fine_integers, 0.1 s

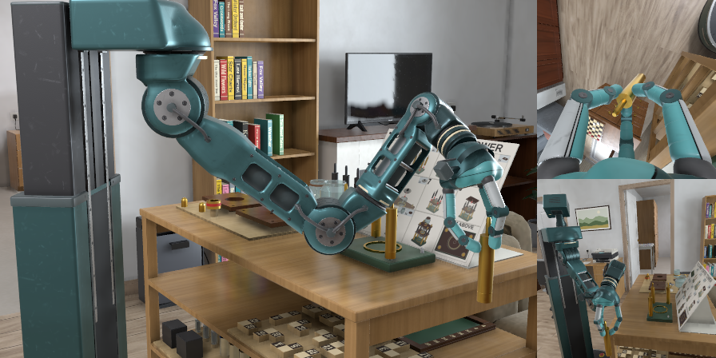R 601 -70 986, 23 -27 -93, -40 85 -34, 18, tips 0 -16 152, 16 9 152, -16 9 151. Base. Camera 371 -1129 1273, -11 98 -18, 99 11 -1
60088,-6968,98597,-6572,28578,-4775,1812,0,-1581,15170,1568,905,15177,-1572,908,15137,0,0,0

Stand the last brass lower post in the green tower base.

60029,-6963,98671,-6568,28566,-4773,358,0,244,14246,-1530,-393,12982,1528,-392,13037,644,37,1268
